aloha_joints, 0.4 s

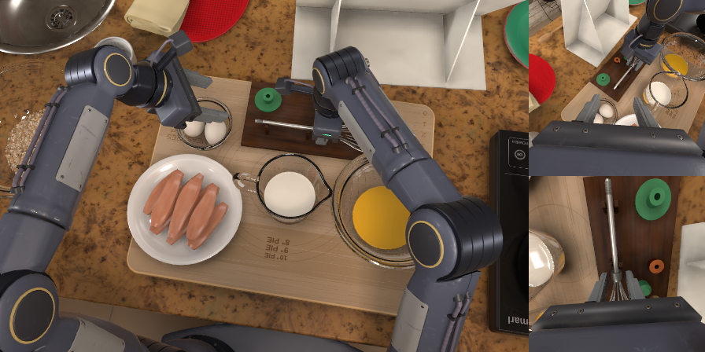R joints -21 47 5 65 -21 76 121, 556 -29 973, 1 4 -100, 100 0 1, 32. L joints -8 11 -5 84 14 66 118, 510 167 1139, 32 -52 -79, -85 -53 0, 60. Torso joints 470. Base. Camera 119 3 1914, 33 7 -94, 14 -99 -2
[-0.136, 0.194, -0.084, 1.462, 0.242, 1.145, 2.065, 0.55, -0.361, 0.827, 0.092, 1.141, -0.365, 1.320, 2.109, 0.29, 0.470, 0.000, 0.000, 0.000]

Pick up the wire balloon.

[-0.136, 0.194, -0.084, 1.462, 0.242, 1.145, 2.064, 0.55, -0.361, 0.828, 0.091, 1.139, -0.364, 1.322, 2.109, 0.00, 0.470, 0.000, 0.000, 0.000]
